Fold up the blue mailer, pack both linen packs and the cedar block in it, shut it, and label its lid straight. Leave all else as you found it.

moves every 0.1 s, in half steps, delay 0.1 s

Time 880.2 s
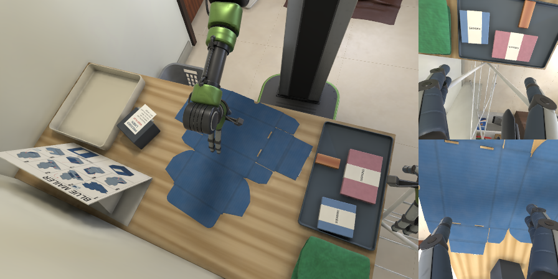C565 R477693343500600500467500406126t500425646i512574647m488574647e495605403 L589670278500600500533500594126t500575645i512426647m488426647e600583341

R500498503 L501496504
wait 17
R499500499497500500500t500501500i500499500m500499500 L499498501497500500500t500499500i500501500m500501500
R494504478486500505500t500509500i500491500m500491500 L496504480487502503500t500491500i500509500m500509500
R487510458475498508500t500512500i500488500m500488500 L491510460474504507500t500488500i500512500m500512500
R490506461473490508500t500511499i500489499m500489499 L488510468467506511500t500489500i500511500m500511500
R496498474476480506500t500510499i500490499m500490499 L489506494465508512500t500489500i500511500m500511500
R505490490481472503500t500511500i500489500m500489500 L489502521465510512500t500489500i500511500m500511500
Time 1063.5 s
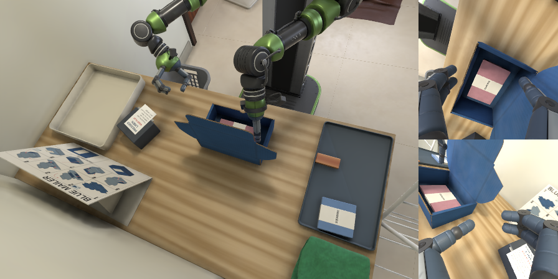C565 R438677376520531407423446466041t500470629i512528630m488529630e482638472 L509688346504600505501505400110t500564645i512438647m488437646e573637417

L636504442500434491500
R501498502 L634504438500436491500
L630508429498436492500
L621512420497436493500
L611518407496436495500
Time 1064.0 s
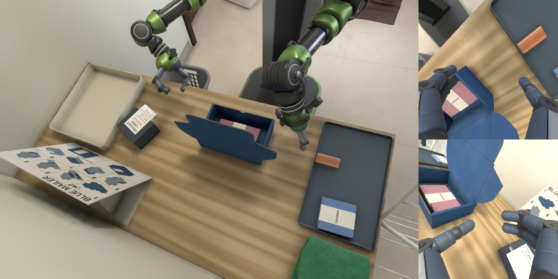C565 R438677376520531407423446466041t500470629i512528630m488529630e482638472 L536688334506599508543505410110t500564645i512438647m488437646e576637415

L598524395494438496500
L588528387493440499500
L581530382491442500500
L577530379489444501500
L577530379488444503500
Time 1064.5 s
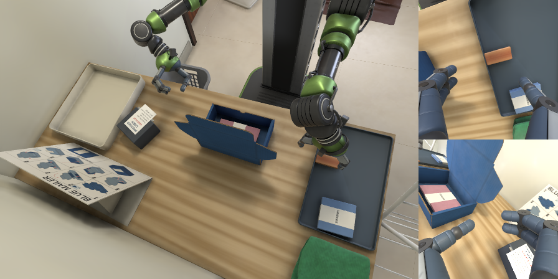C565 R438677376520531407423446466041t500470629i512528630m488529630e482638472 L556694312504600507579501439110t500564645i512438647m488437646e573632396

L576530380488444503500
L573528388487448506500
L554518419490462503500
L531510454
hold
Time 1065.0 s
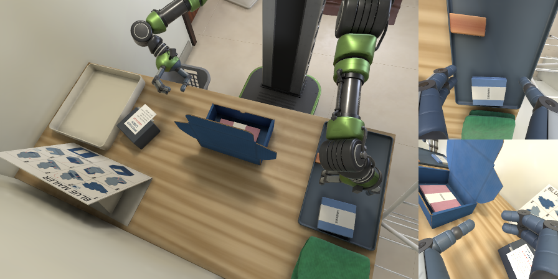C565 R438677376520531407423446466041t500470629i512528630m488529630e482638472 L569700290500600501595501468110t500564645i512438647m488437646e572623376

hold
L501496502498500501500
hold
hold
hold
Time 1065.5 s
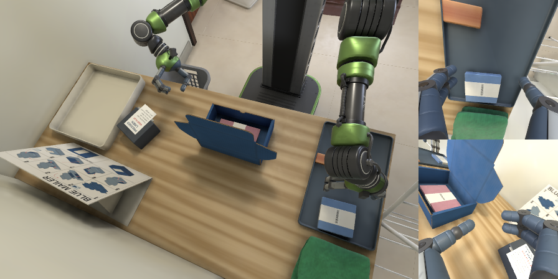C565 R438677376520531407423446466041t500470629i512528630m488529630e482638472 L570700289500600500595500470110t500564645i512438647m488437646e572622376

hold
L501498502
hold
L499498503
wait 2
B504500500
B514500500
B527500500
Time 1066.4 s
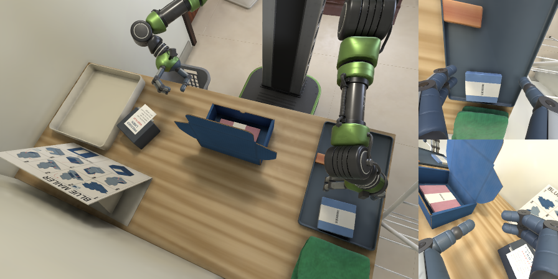C565 R438677375520531407423446466041t500470629i512528630m488529630e482638472 L569699288500600500595500470110t500564645i512438647m488437646e572622375

B535500500
B537500499
L497504495 B531500499
B518500500
hold
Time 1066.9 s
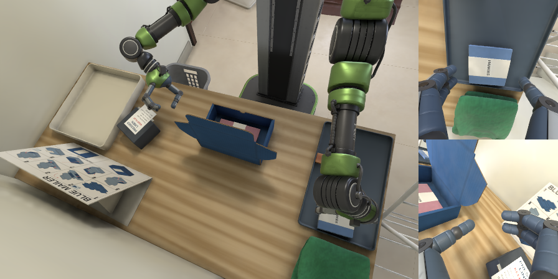C565 R429678358520531407423447466041t500470629i512528630m488529630e475638457 L561701271500600501595500470110t500564645i512438647m488437646e565622360

hold
hold
hold
hold
hold
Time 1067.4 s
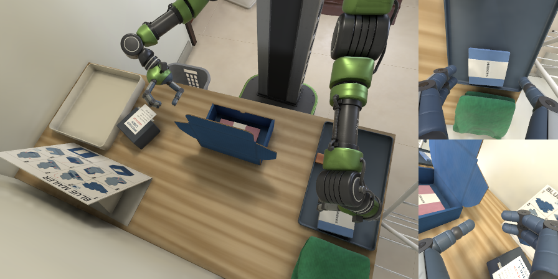C565 R430677361519531407423446466041t500470629i512528630m488529630e475638457 L562699274499600500595500470110t500564645i512438647m488437646e565622359

hold
hold
hold
hold
hold
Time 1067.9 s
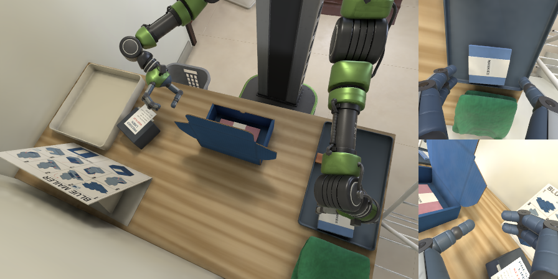C565 R430677360520531407423446466041t500470629i512528630m488529630e475638457 L562700273500600500595500470110t500564645i512438647m488437646e565623360

hold
L500504500
L500522500
R502498504 L501542502
L501560502499500498500
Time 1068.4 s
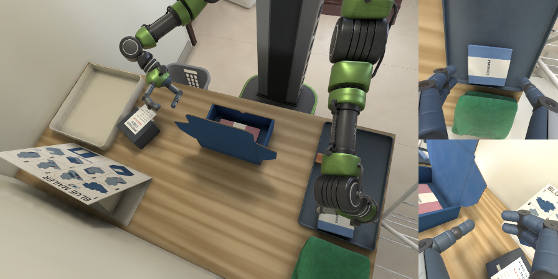C565 R430677360520531407423446466041t500470629i512528630m488529630e475638456 L562702272500600500595500470110t500564645i512438647m488437646e565622359

L501566502
L500558500
L500546500
L501528502
hold
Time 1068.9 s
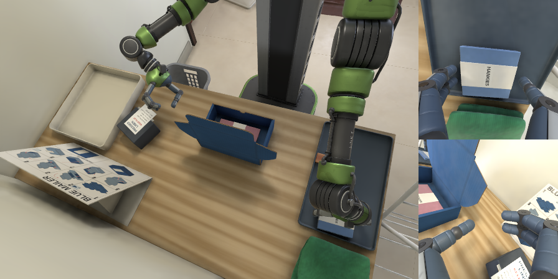C565 R430677360520531407423446466041t500470629i512528630m488529630e475638457 L562713272501600500595499470110t500564645i512438647m488437646e563617352

hold
hold
hold
hold
Lt500495500i500504500m500505500
L499500503t500494500
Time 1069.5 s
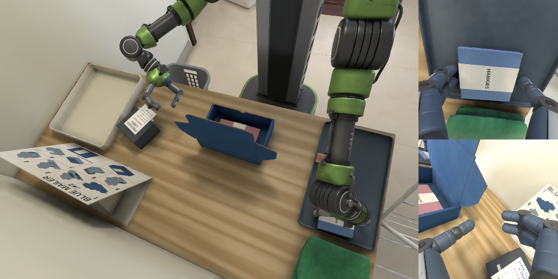C565 R430677360520531407423446466041t500470629i512528630m488529630e475638457 L562714272500600500595500470110t500564645i512438647m488437646e562616351

L499502503t500494500i500504500m500505500
Lt500494500i500504500m500506500
L501500502t500494500i500505500m500506500
Lt500499500i500505500m500501500
Lt500495501i500502501m500504501
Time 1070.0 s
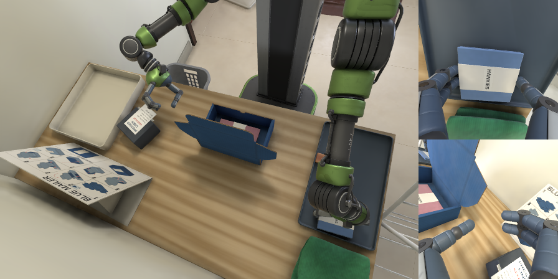C565 R430677360520531407423446466041t500470629i512528630m488529630e475638457 L562715272500600500595500470097t500557645i512443647m488443646e562615350

Lt500488501i500506501m500509501
Lt500482501i500511501m500513501
Lt500482500i500513501m500514501
Lt500482500i500514501m500515501
Lm500516501
L501490502
L501480502
L501460502
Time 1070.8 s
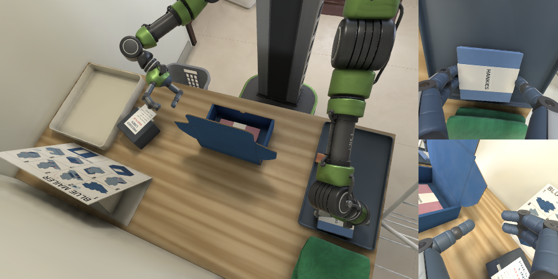C565 R430677360520531407423446466041t500470629i512528630m488529630e475638457 L562715272500600500595500470094t500555645i512443647m488443646e562615350

L501444502
L500430504
L500428504
L500444504
hold
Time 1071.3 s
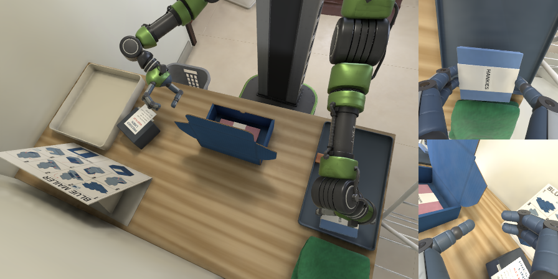C565 R430677360520531407423446466041t500470629i512528630m488529630e475638457 L562703272500600500595499470094t500555645i512443647m488443646e564621358

hold
L501494502
hold
hold
L494466520501514497500
L487438542504528494500
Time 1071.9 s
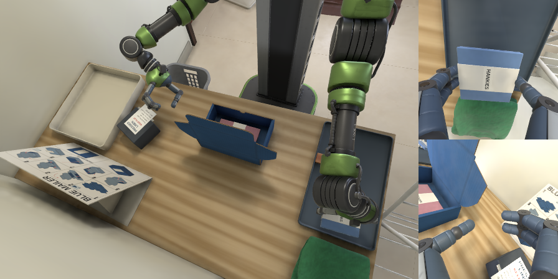C565 R430677360520531407423446466041t500470629i512528630m488529630e475638457 L562701272500600500595500470094t500555645i512443647m488443646e564622359

L475432578505540493500
L468448609507546492500
L462472629508548494500
L460484639508550494500
L459492642509552496500
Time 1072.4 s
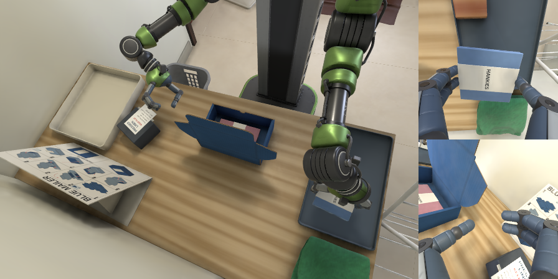C565 R430677360520531407423446466041t500470629i512528630m488529630e475638457 L557692286505600502585497448094t500555645i512443647m488443646e566631376

L459494642509552496500
L456496641510552497500
L454496640508554498500
L444498633509556500500
L432498626508556503500
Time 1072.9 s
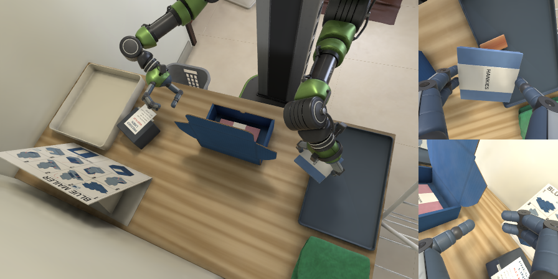C565 R430677360520531407423446466041t500470629i512528630m488529630e475638456 L549690314509599505562498422094t500555645i512443647m488443646e572638401

L414498612506558504500
L399498599505560506500
L384500582504560509500
L375502567503560510500
L367504555503560510500
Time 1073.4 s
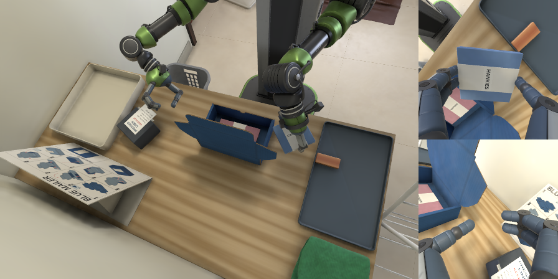C565 R430677360520531407423446466041t500470629i512528630m488529630e475638456 L529690336509599505523503403094t500555645i512443647m488443646e579638413

L363508548501560511500
L361512542499560512500
L360516536499560512500
L358518532497558512500
L364524527497554512500
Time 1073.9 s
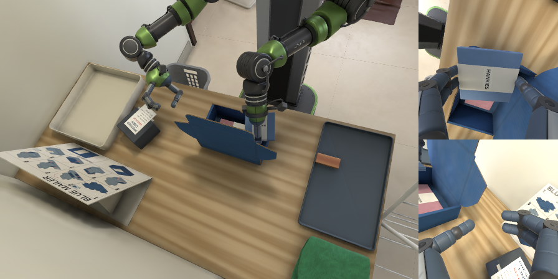C565 R430677360520531407423446466041t500470629i512528630m488529630e475638456 L503692345505600502482503402094t500555645i512443647m488443646e574638409

L400540517498540510500
L441558506
L475572499
L491576495
L498570496
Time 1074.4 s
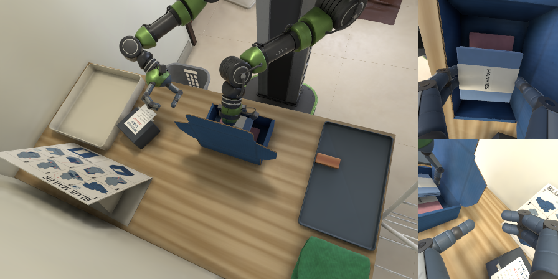C565 R430677360520531407423446466041t500470629i512528630m488529630e475638456 L487702347501600500462501408094t500555645i512443647m488443646e568638406

L501556497
L502536499
hold
L501506502
hold
